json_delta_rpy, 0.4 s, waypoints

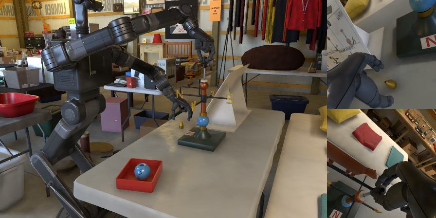R 609 67 402, 0 -3 -100, 99 -13 0, 13, tips 16 31 124, 24 58 125, 6 60 125, -10 43 56, -22 42 51. L 457 206 61, 0 0 -100, -94 -34 0, 68, tips 15 -5 124, 23 -88 126, 7 -89 126, -10 -40 66, -22 -39 60. Base. Camera 870 -1120 510, -35 90 -27, 93 36 -1

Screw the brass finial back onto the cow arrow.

{"right": {"position": {"x": 0.1, "y": 0.6, "z": -12.8}, "rotation": {"roll": -1.7, "pitch": -0.7, "yaw": -2.5}, "grip": 0.00, "thumb": {"thumb_x": 2.1, "thumb_y": 19.3, "thumb_z": -6.2}, "index": {"index_x": -1.6, "index_y": -8.3, "index_z": -3.2}, "middle": {"middle_x": -0.3, "middle_y": -10.7, "middle_z": -5.0}, "ring": {"ring_x": -0.1, "ring_y": 0.2, "ring_z": -0.3}, "little": {"little_x": 0.3, "little_y": 0.0, "little_z": 0.0}}, "left": {"position": {"x": 0.9, "y": 0.9, "z": -42.4}, "grip": 0.39, "thumb": {"thumb_x": 0.1, "thumb_y": -16.6, "thumb_z": 0.1}, "index": {"index_x": 0.0, "index_y": 15.6, "index_z": 0.0}, "middle": {"middle_x": 0.0, "middle_y": 18.3, "middle_z": 0.1}, "ring": {"ring_x": 0.0, "ring_y": 0.0, "ring_z": -0.8}, "little": {"little_x": 0.7, "little_y": 0.3, "little_z": -0.1}}, "base": {"forward": -0.1, "left": -0.1, "turn_left": 0.0}}
